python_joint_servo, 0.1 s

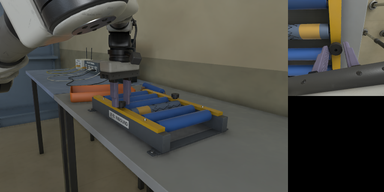R joints 70 108 -76 135 112 -87 -43, 563 11 877, 1 -1 -100, -94 -34 0, 34. Torso joints 505. Base. Camera 342 -560 1043, 45 86 -24, 89 -46 2
arm.servo_j([1.213, 1.884, -1.319, 2.353, 1.959, -1.527, -0.743])
arm.gripper.move(0.034)
torso.move(0.505)
base.move(0.000, 0.000, 0.000)

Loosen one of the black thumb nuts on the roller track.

arm.servo_j([1.214, 1.895, -1.327, 2.351, 1.965, -1.518, -0.259])
